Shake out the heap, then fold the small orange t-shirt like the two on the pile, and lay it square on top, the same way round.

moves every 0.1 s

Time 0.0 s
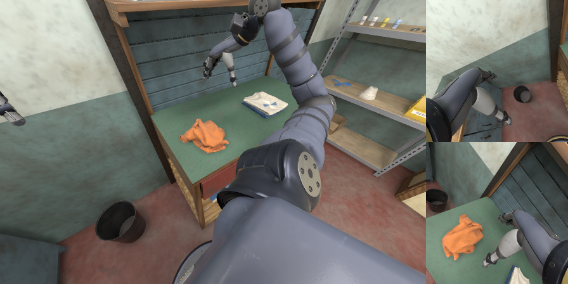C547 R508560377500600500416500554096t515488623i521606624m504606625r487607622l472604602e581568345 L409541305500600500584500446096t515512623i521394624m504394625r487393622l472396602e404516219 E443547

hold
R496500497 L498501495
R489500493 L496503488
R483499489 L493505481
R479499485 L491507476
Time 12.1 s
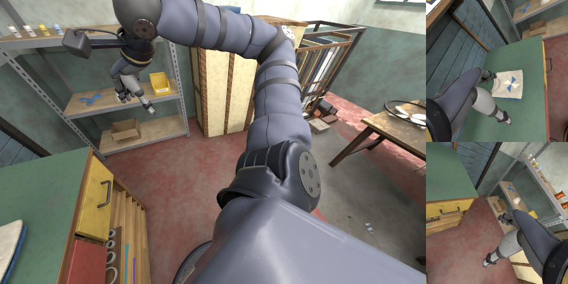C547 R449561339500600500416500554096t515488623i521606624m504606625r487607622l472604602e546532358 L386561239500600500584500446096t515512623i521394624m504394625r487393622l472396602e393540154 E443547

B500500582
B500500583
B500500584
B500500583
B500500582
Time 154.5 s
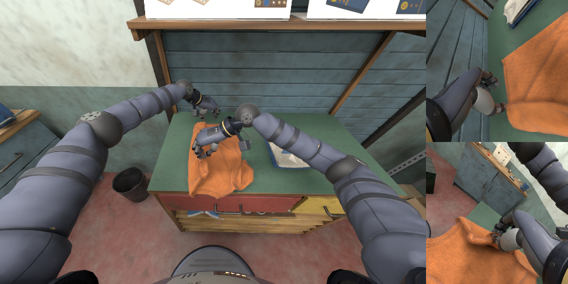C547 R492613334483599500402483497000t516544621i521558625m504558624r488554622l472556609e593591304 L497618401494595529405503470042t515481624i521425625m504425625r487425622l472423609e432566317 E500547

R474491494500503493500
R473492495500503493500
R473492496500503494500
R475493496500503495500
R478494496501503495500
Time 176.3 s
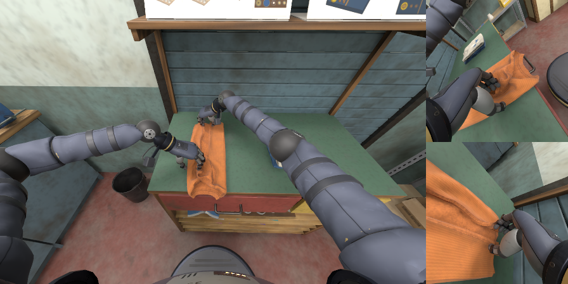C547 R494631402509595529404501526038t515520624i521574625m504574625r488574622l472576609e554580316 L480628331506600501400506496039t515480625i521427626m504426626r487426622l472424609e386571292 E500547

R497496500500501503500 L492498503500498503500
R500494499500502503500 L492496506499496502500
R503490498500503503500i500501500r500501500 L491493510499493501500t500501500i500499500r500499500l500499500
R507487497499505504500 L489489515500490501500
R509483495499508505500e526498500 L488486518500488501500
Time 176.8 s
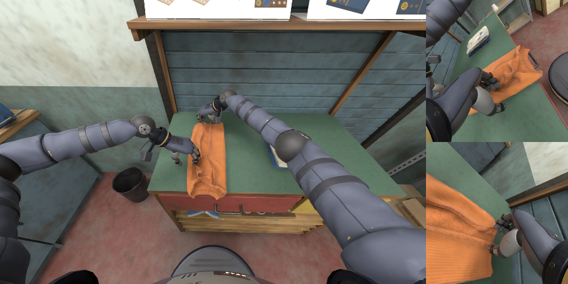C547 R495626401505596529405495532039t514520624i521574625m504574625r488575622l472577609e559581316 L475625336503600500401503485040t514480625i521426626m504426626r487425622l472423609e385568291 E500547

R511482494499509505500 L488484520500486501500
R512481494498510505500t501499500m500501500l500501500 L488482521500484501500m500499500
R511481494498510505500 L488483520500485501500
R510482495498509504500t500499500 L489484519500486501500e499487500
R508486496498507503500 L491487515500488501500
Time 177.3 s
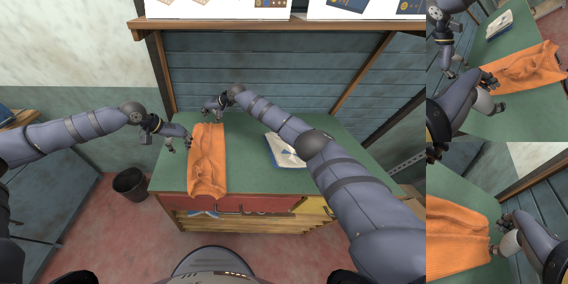C547 R501616398501597525413488549041t515519624i521575625m504575625r488575622l472578609e573579315 L468616347501600500409501459041t514481625i521425626m504425626r487425622l472423609e383563290 E500547

R506490497499505502500 L493490511500491501500
R503494498500503501500 L496495506
hold
hold
hold
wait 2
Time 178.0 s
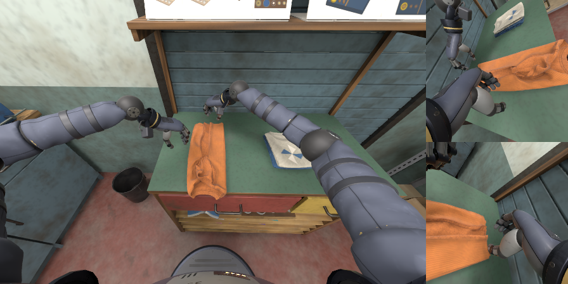C547 R502613397500597525416487553041t515519624i521575625m504575625r488575622l472578609e575578315 L466614350500600500412500452041t514481625i521425626m504425626r487425622l472423609e383561290 E500547

L501500500
hold
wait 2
L506500494500504501500
L512501489499508503500
L516501485499511505500
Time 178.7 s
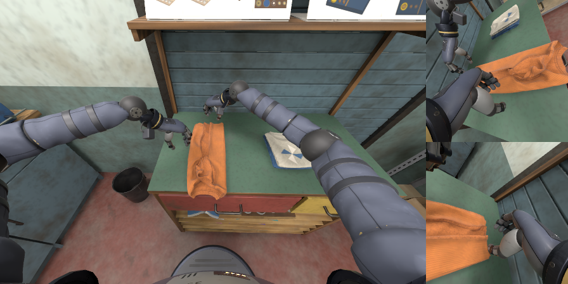C547 R502613397501597525416487553041t515519624i521575625m504575625r488575622l472578609e575578315 L469614348498600499410498457041t514481625i521425626m504425626r487425622l472423609e384561292 E500547

R501500500 L519502482499514506500
L522502479498516506500
L522502478498516506500
L521503479498515507500
L520504480498514506500
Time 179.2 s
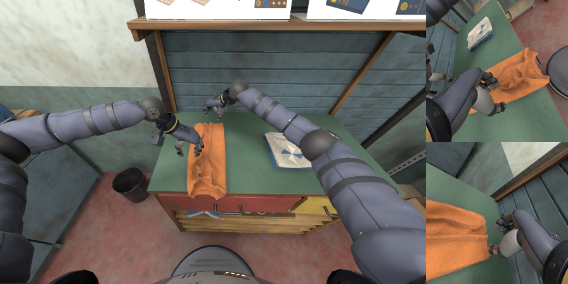C547 R502613397500597525416487553041t515519624i521575625m504575625r488575622l472578609e575578315 L480615337486599499402486484041t514481625i521425626m504425626r487425622l472423609e393560299 E500547

L517504483499512505500
L513505486499509505500e514495511
L508507490499506504500
L506511492499504503500
L505516493500503503500
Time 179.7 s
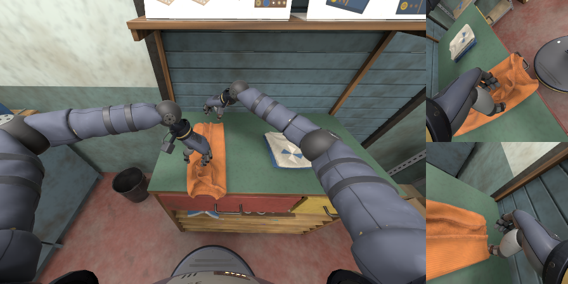C547 R502613397500597525416487553041t515519624i521575625m504575625r488575622l472578609e575578315 L486619330477597500403477500041t514481625i521425626m504425626r487425622l472423609e400559305 E500547

L504519494500503503500
L504521494500502502500
L503520495500502502500
L502515497
L501510498500501501500
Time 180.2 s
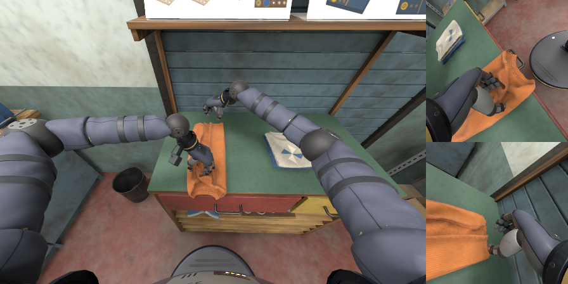C547 R502613397500597525416487553041t515519624i521575625m504575625r488575622l472578609e575578315 L487629327473596501404473504041t514481625i521425626m504425626r487425622l472423609e403564307 E500547

L500505499
L499502499
L497501499
L495500498
L493500498
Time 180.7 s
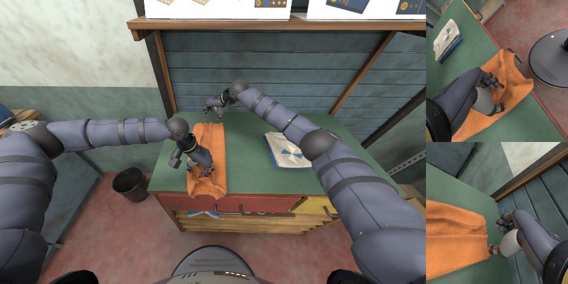C547 R502613397500597525416487553041t515519624i521575625m504575625r488575622l472578609e575578315 L486631326472596501404472505041t514481625i521426626m504425626r487425622l472423609e402564306 E500547

L492500499
L492500498
L491500498
L490500498
L490500498e493497495
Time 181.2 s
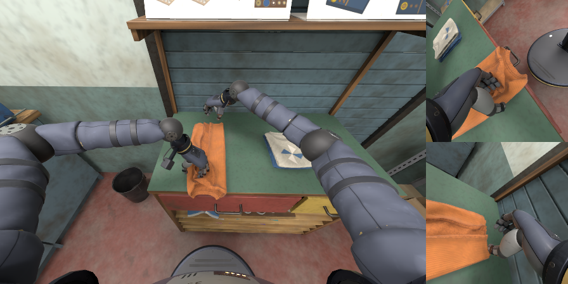C547 R502613397500597525416487553041t515519624i521575625m504575625r488575622l472578609e575578315 L481631326473596501404472505041t514481625i521425626m504425626r487425622l472423609e398564303 E500547

L490500498e493497495
L490500499e491497494
L491500499
L492500500
L491498501500499499500
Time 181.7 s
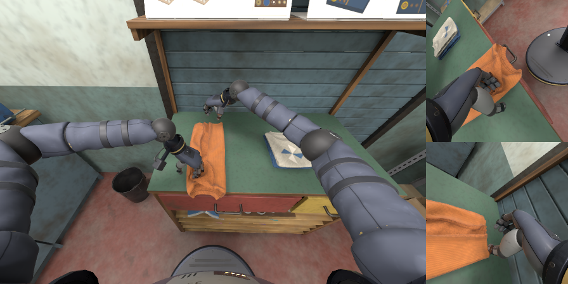C547 R502613397500597525416487553041t515519624i521575625m504575625r488575622l472578609e575578315 L476630325473596501404472505041t514481625i521425626m504425626r487425622l472423609e394563301 E500547

L490495502500498497500
L489491504500497496500
L489488505500495495500
L490487507500494495500
L491488509500494495500t501501500i500499500m500499500r500499500l500499500
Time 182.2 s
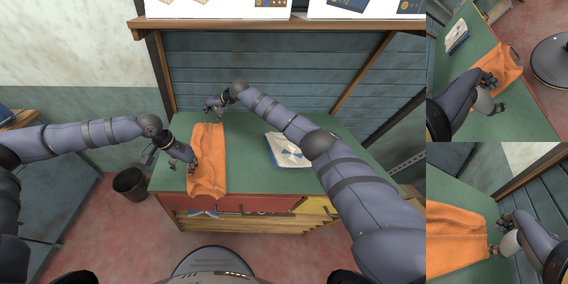C547 R502613397500597525416487553041t515519624i521575625m504575625r488575622l472578609e575578315 L471626327480598500402480498041t514481625i521425626m504425626r487425622l472423609e387562294 E500547

L493489513501492495500
L494490516501491496500t500502500
L494491520501489496500
L494490523502486496500i500499500m500499500r500499500l500499500
L494491525502484496500
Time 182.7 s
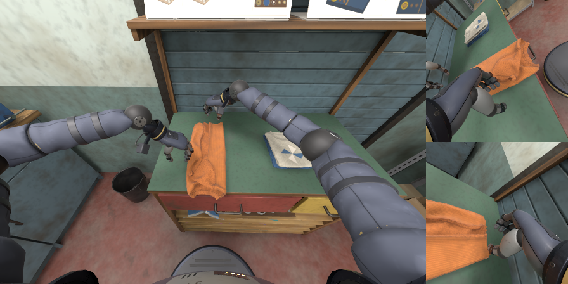C547 R502613397500597525416487553041t515519624i521575625m504575625r488575622l472578609e575578315 L468620337489599499403489478044t515483625i521424626m504424626r487424622l472422609e384562291 E500547

L494491527502484496500r500499500l500499500e499496499
L495491527501484496500e501495501
L495491526501485496500t500501500i500499500m500499500r500499500l500499500e501497501
L495493524502486496500e501499501
L496494522502487497500r500499500e500497501
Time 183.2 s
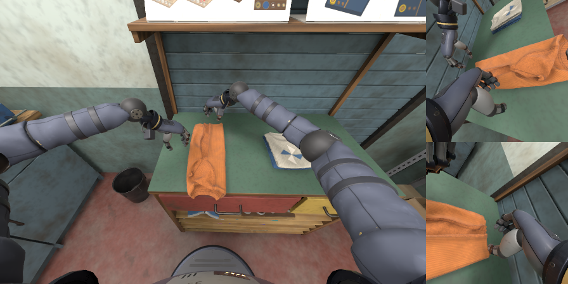C547 R502614397500597525416487553041t515519624i521575625m504575625r488575622l472578609e575579315 L465617352497600499413497450046t515483625i521423626m504423626r487422622l472421609e384562291 E500547

L496494518501489498500
L498494513501492498500
L499496507501496499500
hold
hold
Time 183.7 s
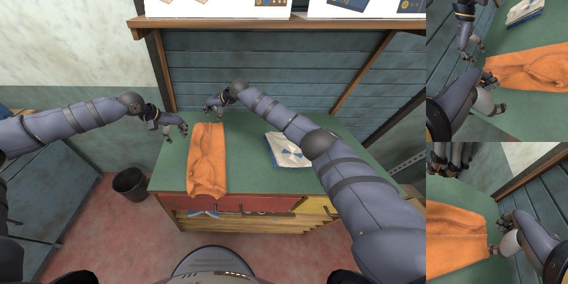C547 R502612397500597525416487553041t515519624i521575625m504575625r488575622l472578609e575578315 L464613358500600500420500440046t515483625i521423626m504422626r487422622l472420609e385559292 E500547

L500501500500500500500
hold
R501501501498502502500 L501500504500498499500
R503501502496504503500 L503500508499497499500
R504501503495505503500 L505500512499496499500
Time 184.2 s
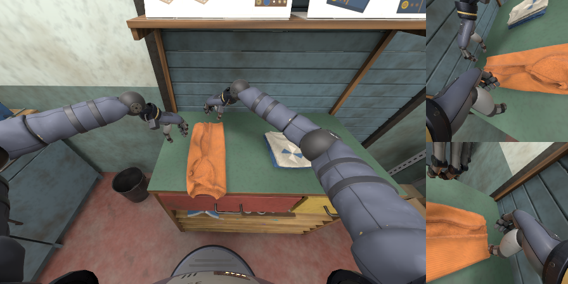C547 R503613398499598522418487556041t515519624i521575625m504575625r488575622l472578609e575578315 L464613360501600499422500438046t515483625i521423626m504422626r487422622l472420609e386559293 E500547

R505501504495506504500 L505500515499495499500
R506502504494507505500 L505500517499495499500
R506502504493508506500 L506501518498495498500m500501500r500501500
R506502504493509506500 L506501520498494498500
R506503505493509505500 L506501521499493498500
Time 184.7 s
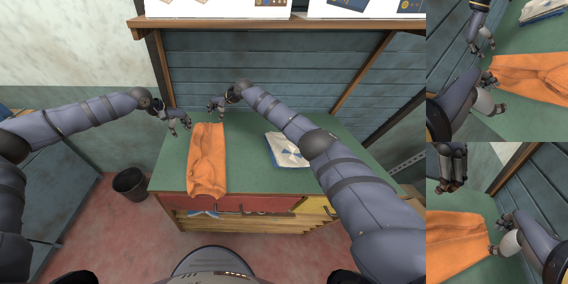C547 R506614399492599511428487568041t515519624i521575625m504575625r488575622l472578609e574579315 L467613369504600496428500430046t515483625i521423626m504423626r487423622l472420609e392560299 E500547

R506503505493509505500 L507500521499493498500
R506502504493509505500 L507500521498493498500t500499500i500501500l500501500
R506503504493509505500 L506501520498493498500
R505503504494509504500 L506501519499493498500e514499510
R504503503495508503500 L506501519499493499500e515497510
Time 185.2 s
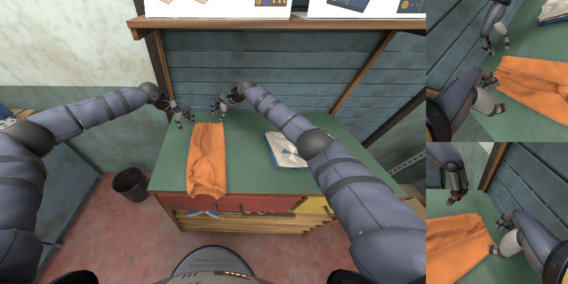C547 R508616401483599500442491581041t515519624i521575625m504575625r488575622l472578609e573579315 L471614380509599493438500421045t515483625i521424626m504423626r487423622l472421609e400561305 E500547

R503503503496508502500 L507501517499494499500r500501500
R503504503497507501500 L507502516499494498500
R502504502497506500500 L506503516499493498500
R501505502497506500500 L506505516499493499500
R501506502497507500500 L507507516499493499500i500501500m500501500
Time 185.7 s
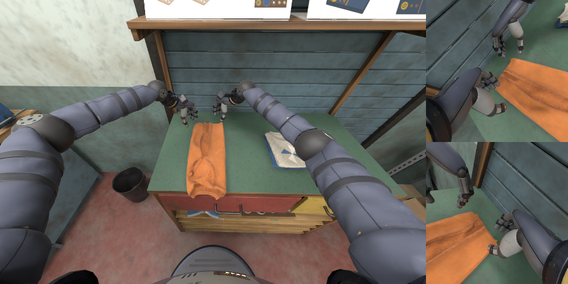C547 R510618403481598495454495589041t515519624i521575625m504575625r488575622l472578609e571579316 L475616390512599492449499414044t515483625i521424626m504423626r487424622l472421609e408562310 E500547

R501507502498507500500 L507509516499493498500
R501508502498506500500 L506510516499493498500
R500508502498506500500 L506511516499493499500
R501508502498506500500 L507511515499493499500
R501508502498505500500 L507511514499494499500
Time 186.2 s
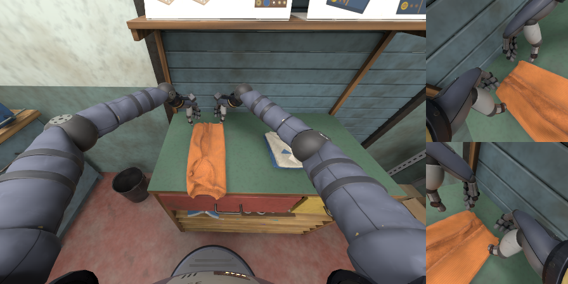C547 R510623404480598493465499594041t515519624i521575625m504575625r488575622l472578609e569580316 L479622399516598491461498408044t515483625i521425626m504424626r487424622l472421609e418566314 E500547

R500507502498505500500 L506510513499494499500t500499500l500501500
R500506502498505499500 L505508512499494499500
R501506501498504499500 L504508510499495499500
R500504501499503500500 L503507508500496499500
R500504501499502500500 L503505506500497499500
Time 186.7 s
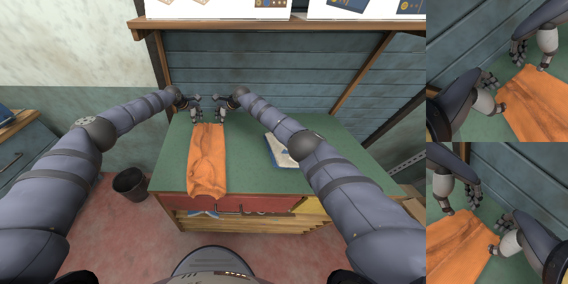C547 R510626405480598492473503596041t515519624i521575625m504575625r488575622l472578609e567580316 L481627405519598491470497405043t515482625i521425626m504424626r487424622l472422609e427569316 E500547

L502502503
hold
hold
hold
hold
L500499501
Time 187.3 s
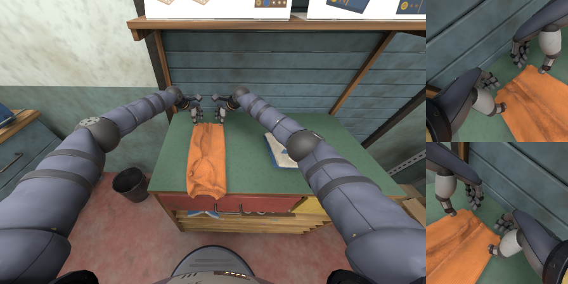C547 R510627405480598491474503596041t515519624i521575625m504575625r488575622l472578609e566580316 L482627406520598491471497404043t515482625i521425626m504424626r487424622l472422609e429570316 E500547

L499499501
hold
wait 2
R500502501 L501502501
R500505502 L501505502
R500507503 L502507503
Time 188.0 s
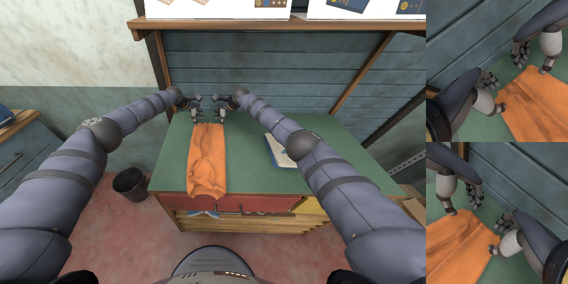C547 R510628405480598491474503596041t515519624i521575625m504575625r488575622l472578609e565580316 L482628406520598491471497404043t515482625i521425626m504424626r487424622l472422609e430570317 E500547

R500508504 L502508503
R500508504 L501508503
R499507503 L501507502
R499506502 L501506502
R500506501 L500506501
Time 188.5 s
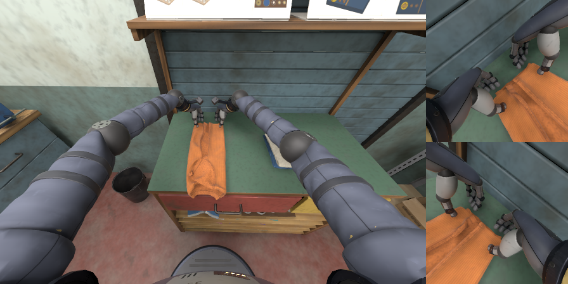C547 R510632407480598491474503596041t515519624i521575625m504575625r488575622l472578609e561581316 L483632408520598491471497404043t515482625i521425626m504424626r487424622l472422609e434573317 E500547

R500506500 L500505500
R500505500 L500505500
R500503500 L500504500
R500502500 L500502500
R500502500 L500502500
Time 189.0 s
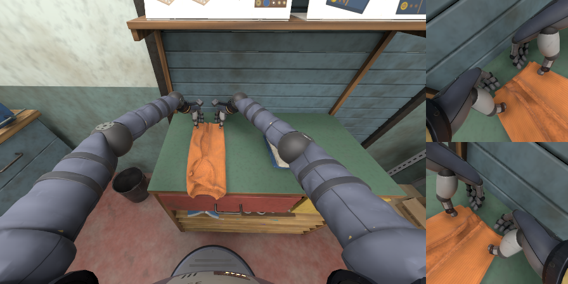C547 R510634408480598491474503596041t515519624i521575625m504575625r488575622l472578609e560582316 L483634408520598491471497404043t515482625i521425626m504425625r487424622l472422609e435574317 E500547

hold
R500501500500501500500
Rt500501500i500499500r500497500l500497500 Lt500498500i500502500m500501500r500504500l501504500
R501501500500500500500t501506500i500497500m501499500r500494500l500494500 Lt500494499i500504499r500507500l501507500
Rt501511498i500495499m501497499 Lt501489498i500507499m500503500l500506500
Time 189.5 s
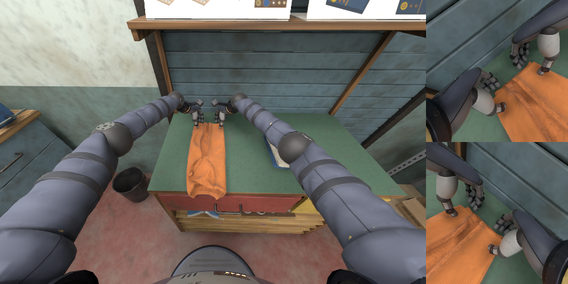C547 R510634408480598492474503597039t515520624i521573625m504575625r488573622l472575609e560582316 L483634408520598491471497404039t515480625i521427625m504425625r487427622l473426609e435574317 E500547

R500501498t501515497i499492499m500495499r500495500l500496500 L499502498t501484496i500508498m500505499r500505500l500504500
R500501497r500496500l500497500 L499502497t501489498i500506499r500503500l500502500
R501501497t500510498i500494499m500496500r500496500l500497500e506499500 L499501496t500491498i500505499m500506499r500503500l500503500
R501501497t500507499i500495499m500496500r500495500l500496500 L499501496t500493498i500505499m500504499r500504500l500503500
R501501497t500506499i500495499m500495500r500495500l500496500 L499501496t500493499i500505500m500504500r500505500l500503500
